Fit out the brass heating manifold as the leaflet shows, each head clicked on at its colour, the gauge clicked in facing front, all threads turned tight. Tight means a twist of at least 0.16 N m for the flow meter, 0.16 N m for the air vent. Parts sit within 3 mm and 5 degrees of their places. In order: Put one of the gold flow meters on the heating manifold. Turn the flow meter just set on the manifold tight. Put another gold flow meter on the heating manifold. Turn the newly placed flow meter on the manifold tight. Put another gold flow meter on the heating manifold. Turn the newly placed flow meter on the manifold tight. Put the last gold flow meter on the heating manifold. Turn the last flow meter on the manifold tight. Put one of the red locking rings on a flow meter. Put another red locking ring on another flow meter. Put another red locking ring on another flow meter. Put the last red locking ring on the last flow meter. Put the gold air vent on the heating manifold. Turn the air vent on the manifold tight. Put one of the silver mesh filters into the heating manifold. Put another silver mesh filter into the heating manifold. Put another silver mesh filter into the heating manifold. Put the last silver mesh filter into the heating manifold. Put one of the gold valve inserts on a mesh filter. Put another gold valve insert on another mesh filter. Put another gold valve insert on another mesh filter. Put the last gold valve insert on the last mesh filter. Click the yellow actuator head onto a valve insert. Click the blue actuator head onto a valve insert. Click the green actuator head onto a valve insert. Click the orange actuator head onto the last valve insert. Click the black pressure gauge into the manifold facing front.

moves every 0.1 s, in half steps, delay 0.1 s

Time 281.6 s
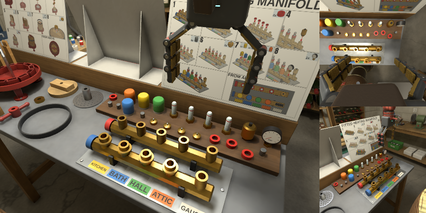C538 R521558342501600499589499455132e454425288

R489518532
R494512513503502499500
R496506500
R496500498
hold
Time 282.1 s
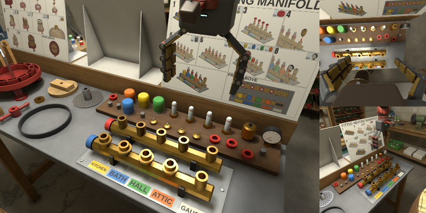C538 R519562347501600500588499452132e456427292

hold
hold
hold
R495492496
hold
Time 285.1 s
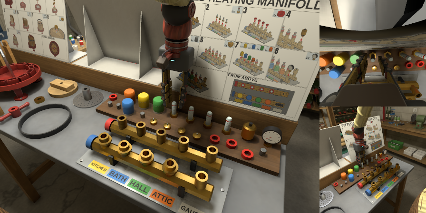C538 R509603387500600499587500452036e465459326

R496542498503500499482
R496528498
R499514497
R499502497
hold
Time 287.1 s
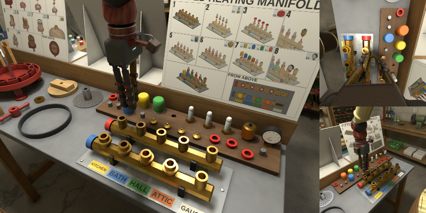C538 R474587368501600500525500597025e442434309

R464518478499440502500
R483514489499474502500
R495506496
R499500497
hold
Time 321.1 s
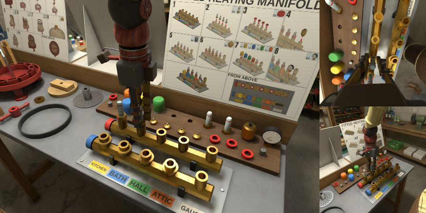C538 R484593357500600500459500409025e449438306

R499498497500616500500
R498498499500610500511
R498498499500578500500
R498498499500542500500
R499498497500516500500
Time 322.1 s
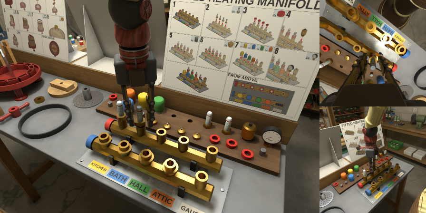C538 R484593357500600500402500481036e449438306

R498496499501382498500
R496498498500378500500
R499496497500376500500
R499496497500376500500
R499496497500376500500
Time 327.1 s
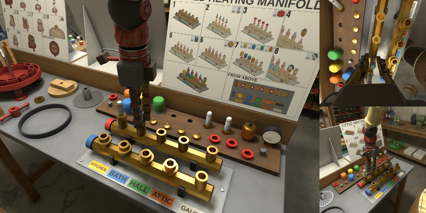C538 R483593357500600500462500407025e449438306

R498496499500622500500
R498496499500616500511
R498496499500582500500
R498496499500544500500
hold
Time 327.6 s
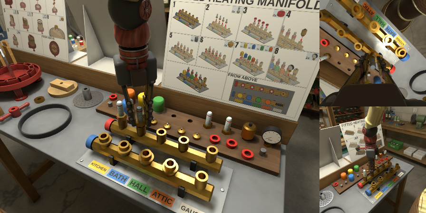C538 R484593357500600500402500483025e449438306

hold
R497498496500500500500
R497498496500492500500
R497496496500452500500
R499496497501408498500
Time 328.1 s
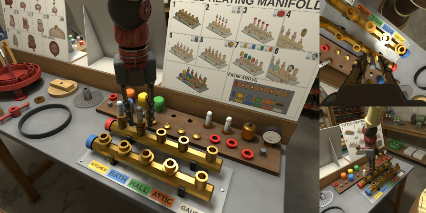C538 R483593357500600500402500481036e448438306

R499496497501382498500
R499498497500376500500
R498496499500376500500
R498496499500378500500
R498496499500378500500
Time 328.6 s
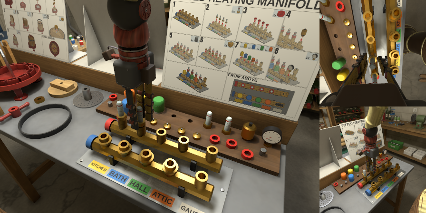C538 R483593357500600500466501406036e448438306

R499498497500376500500
R499498497500376500500
R499496497500376500500
R498496499501378498500
R498496499501378498500
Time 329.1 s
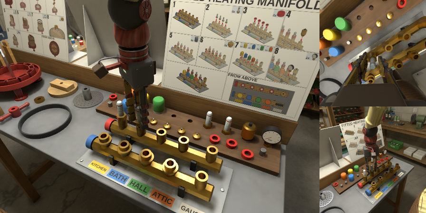C538 R483593357500600500568500426036e448438306

R499498497500376500500
R501496498500376500500
R501498498501376498500
R498496499501378498500
R496496498500378500500
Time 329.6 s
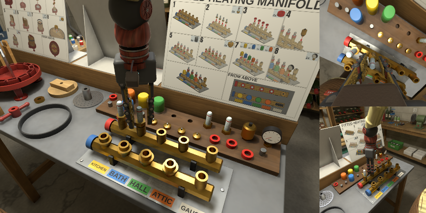C538 R484593357500600501596500526036e448438306

R498496499500376500500
R499498497501376498500
R499498497501378498500
R496496498501378498500
R498496499500376500482
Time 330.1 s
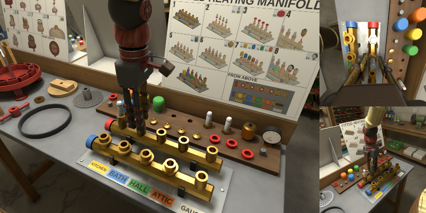C538 R484593357500600500522500598036e448438306

R498496499500376500500
R499498497500384500500
R499498497501426498500
R499496497501470498500
R496496498
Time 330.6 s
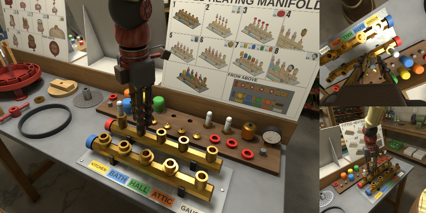C538 R484593357500600500439500579026e448438306

hold
hold
hold
R496496498500548500500
R498496499500596500500
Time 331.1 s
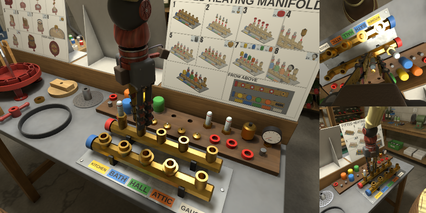C538 R484593357500600500440500580025e448438306

R498496499499622502500
R498496499500622500500
R498496499500622500500
R498496499502622501500
R498496499502622501500
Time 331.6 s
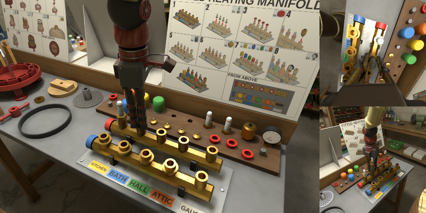C538 R484593357500600500540500592025e448438306

R498496499502622501500
R498496499502622501500
R498496499502622501500
R498496499502622501500
R500496500502622501500
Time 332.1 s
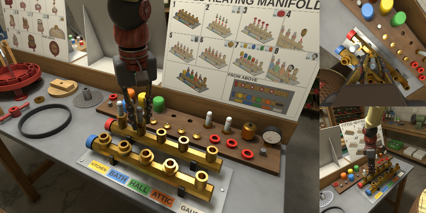C538 R483593357500600500598500519025e448438306

R500496500502622501500
R500496500502622501500
R500496500502622501500
R500496500502622501500
R500496500502622501500
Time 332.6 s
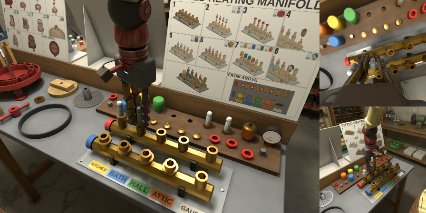C538 R483593357500600500555500416025e449438306

R500496500501620498500
R501496498501620498500
R501496498502622501500
R501496498502622501500
R499496497501622498500
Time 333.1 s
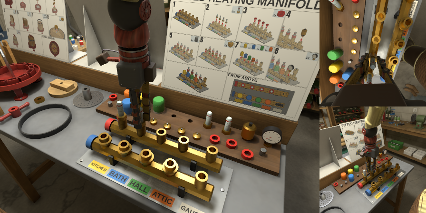C538 R483594357499600500452500412025e449438306

R499496497500622500500
R499496497500616500511
R499496497500582500500
R499496497500542500500
R499496497500516500500
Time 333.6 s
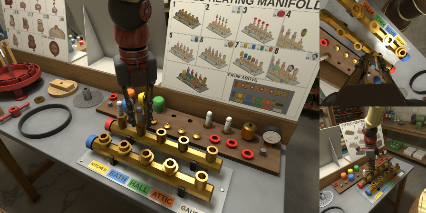C538 R483594358500600500402500479025e449438306

hold
hold
R498498499500492500500
R498496499500452500500
R498496499501410498500
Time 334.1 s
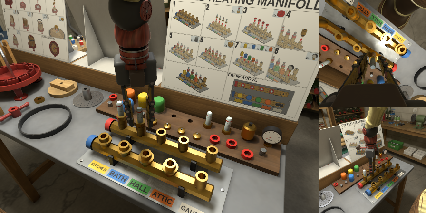C538 R484594357500600500401500485036e449438306

R497496496501386498500
R497498496500382500500
R499496497500382500500
R500496500500382500500
R499498497500382500500
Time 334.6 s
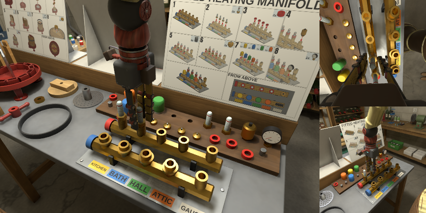C538 R484593357500600501462500408036e449438306

R499498497501382498500
R499498497501382498500
R498496499500382500500
R496496498498382499500
R498496499500382500500
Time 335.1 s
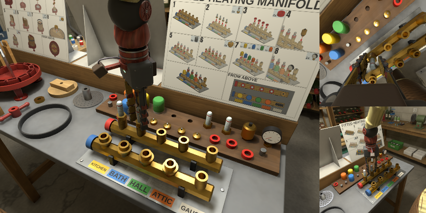C538 R484593357500600500561500421036e449438306

R499498497500382500500
R499496497500382500500
R499496497501382498500
R498496499501382498500
R498498499500382500500
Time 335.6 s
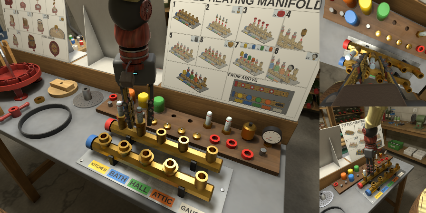C538 R484593357500600500599500513036e448438306

R498498499500382500482
R498498499500382500500
R499496497501390498500
R499496497501428498500
R499496497500470500500
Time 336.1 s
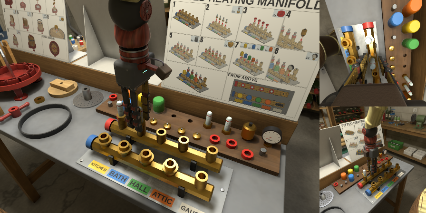C538 R484593357500600500543500590035e448438306

hold
hold
hold
hold
R498496499500548500500
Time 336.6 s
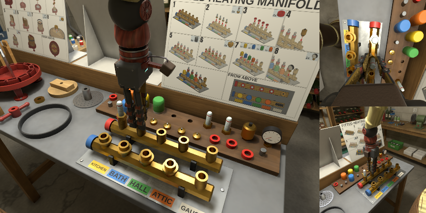C538 R484593357500600500537500593025e449438306

R498496499500596500500
R498498499500620500500
R498498499500620500500
R498498499500620500500
R498498499500620500500
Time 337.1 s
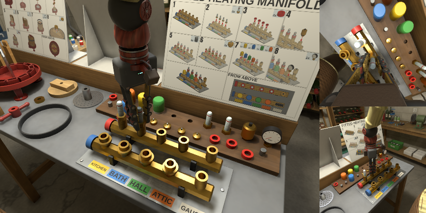C538 R484594357500600500594500533025e449438306

R498498499500620500500
R498498499500620500500
R498498499500620500500
R500498500500620500500
R500496500500620500500
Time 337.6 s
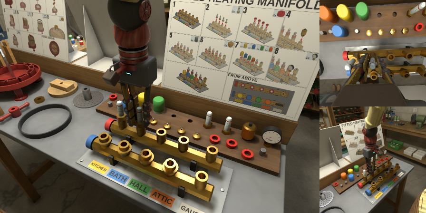C538 R483594357500600500582500442025e449438306

R500496500500622500500
R500498500500622500500
R499498497500620500500
R499498497500620500500
R499498497500618500500
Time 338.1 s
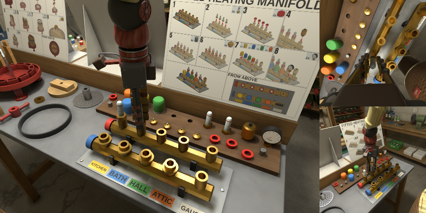C538 R483594357500600500478500402025e449438306

R499498497500600500500
R499498497500578500500
R499496497500558500500
R499496497500544500500
R499496497500530500500
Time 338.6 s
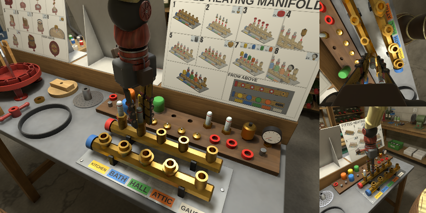C538 R483594357500600500419500442025e449438306

R499496497500520500500
hold
hold
R499496497500500500500
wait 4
R499496497500500500511
hold
hold
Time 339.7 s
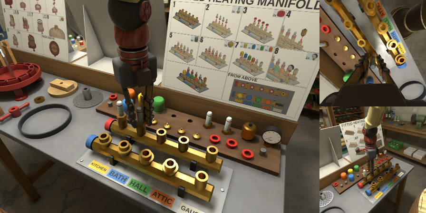C538 R483594357500600500413500451025e449438306

hold
hold
R498496499
hold
hold
hold
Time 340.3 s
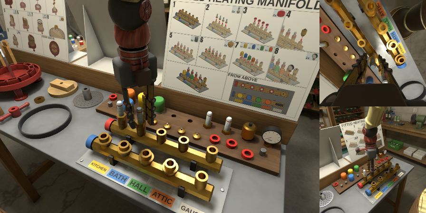C538 R483594357500600500413500451036e449438306

R499474497
R499448497
R506416501500496500500
R516404503500488500500
R543412512500458500500
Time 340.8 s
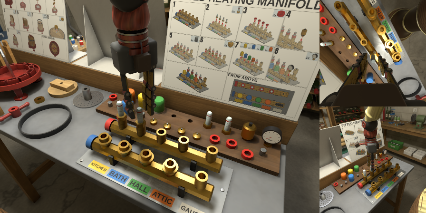C538 R485580358500600500415500447036e444431300

R566438519500424500500
R584472523498402499500
R590498526498394499500
R592518525500392500500
R591528524500392500500
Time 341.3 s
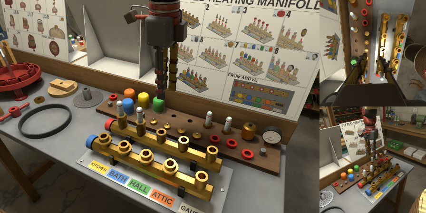C538 R505574364499600500479500402036e454435303

R587538523501394498500
R587546523501394498500
R584554523501392498500
R582556524502394496500
R566552519502408496500
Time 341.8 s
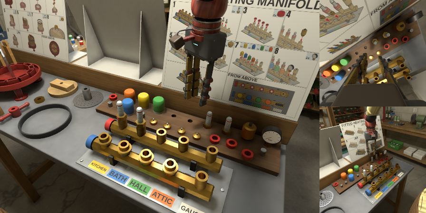C538 R526585370499600499560500420036e467447310

R549544513502430496500
R528528507502460496500
R510514503501484498500
R501504498
R498500499
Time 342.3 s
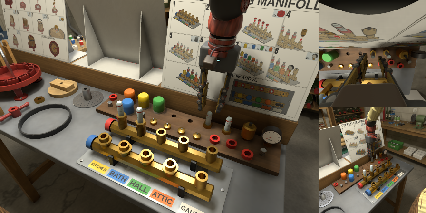C538 R535594372499600499588500453036e476458315

hold
hold
hold
R498512499501502498500
R499530497501504498500
R497548496
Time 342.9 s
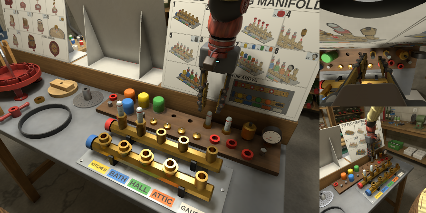C538 R536595373500600500588500452036e476459315

R498554499
R498550499
R496542498502502501482
R498526499
R497516496501500498500
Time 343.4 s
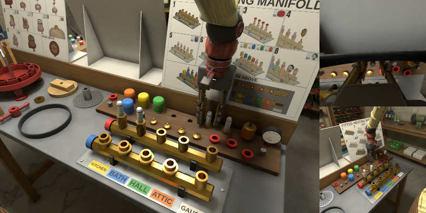C538 R536610373500600500587500450036e480468318

hold
R496498498
hold
hold
R498496499500500500492
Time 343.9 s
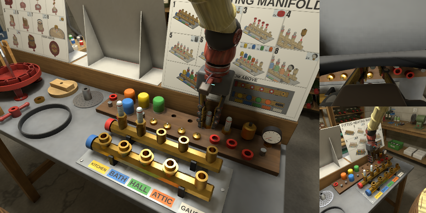C538 R536611373500600500587500450025e480469319

hold
R496492498
R494474495
R487452491500494500500
R469432481500464500500
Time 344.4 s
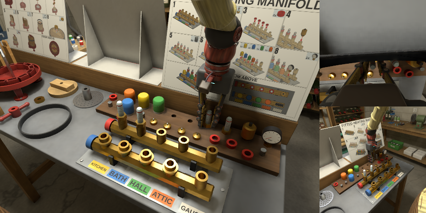C538 R535609372500600500587500451025e479467318

R451426469500428500500
R438432463500406500500
R433444460499398502500
R431460459497396501500
R433468460497394501500
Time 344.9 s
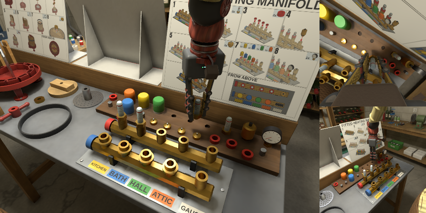C538 R521592363501600501596499526025e467448309

R433476459497394501500
R435478459499396502500
R433484459499396502500
R436488462500396500500
R443496466498404499500
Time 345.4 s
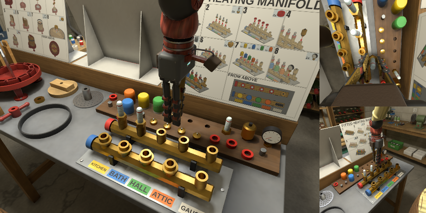C538 R504588354500600501536499593025e457438302

R451504472498416499500
R469510482499448502500
R485510490
R495506496
R499502497500500500500
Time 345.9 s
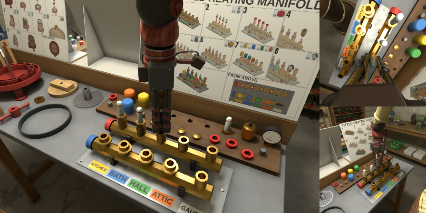C538 R498590350500600500498500600025e455437301

hold
R496496498
hold
hold
hold
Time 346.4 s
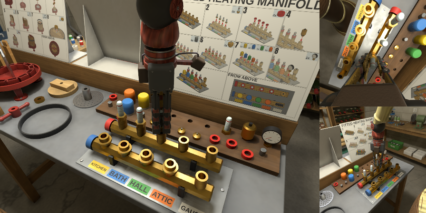C538 R498591350500600500497500600025e455438301

R498500499
R496502498
R496506498
R496504498
R498504499
R496496498500500500500
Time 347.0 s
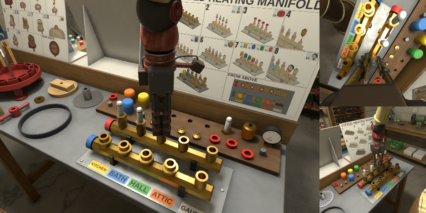C538 R498592350500600500497500600025e455438302

hold
hold
hold
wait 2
R498496499500546500500
R498498499500594500500
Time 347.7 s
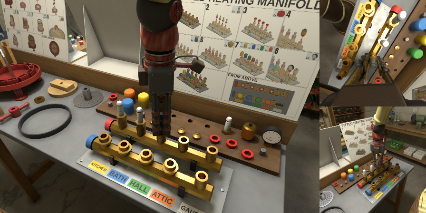C538 R498592350500600500499500600025e455438302

R498498499500618500500
R498498499500620500500
R498498499500620500500
R498498499500620500500
R498498499500618500500
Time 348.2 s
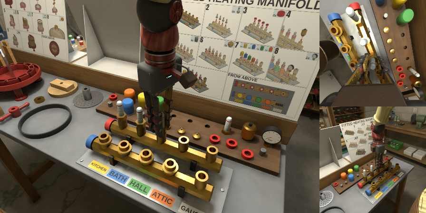C538 R498593350500600500586500552025e455439302

R498498499500618500500
R498498499500620500500
R498498499500620500500
R498498499500620500500
R498498499500620500500
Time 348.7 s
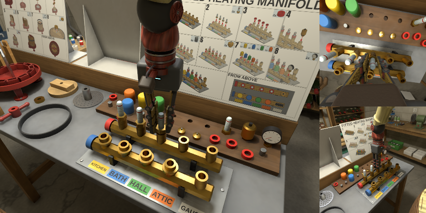C538 R498593350500600500587500451025e456439302

R498498499500620500500
R498498499500620500500
R496498498500620500500
R496498498500618500500
R496498498500618500500
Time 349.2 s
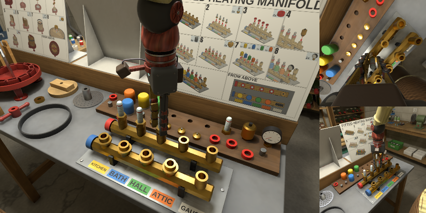C538 R498593350500600500500500400025e456439302

R496498498500620500500
R496498498500620500500
R496498498500620500500
R496498498500620500500
R496498498500612500511
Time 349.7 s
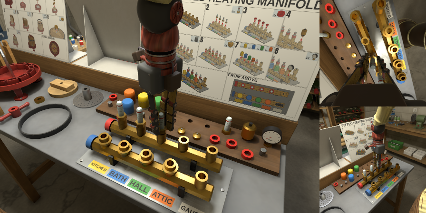C538 R498593349500600500413500451025e456439302

R496498498500580500500
R496498498500544500500
hold
R498498499500504500500
hold
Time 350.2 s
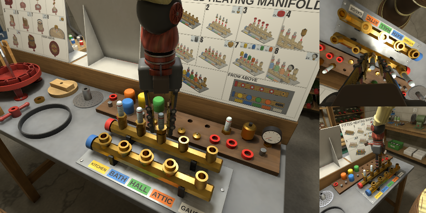C538 R498593349500600500400500498035e456439302

R499496497500492500500
R498494499500452500500
R498496499501406498500
R497496501501382498500
R496496498500378500500
